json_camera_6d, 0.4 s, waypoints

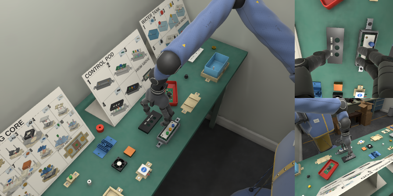R 41 85 1273, -1 65 76, 83 43 -36, 68, tips 0 -46 177, 15 44 178, -15 44 178. Camera 1888, 0 -66 -75
{"arm": {"position": [0.041, 0.085, 1.273], "rotation": [0.561, -0.623, 0.545, 0.828, 0.431, -0.359], "gripper": 0.068, "thumb": [0.000, -0.046, 0.177], "index": [0.015, 0.044, 0.178], "middle": [-0.015, 0.044, 0.178]}}

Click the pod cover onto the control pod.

{"arm": {"position": [0.016, 0.092, 1.307], "rotation": [0.566, -0.618, 0.545, 0.824, 0.431, -0.367], "gripper": 0.068, "thumb": [0.000, -0.046, 0.176], "index": [0.015, 0.044, 0.178], "middle": [-0.015, 0.045, 0.178]}}
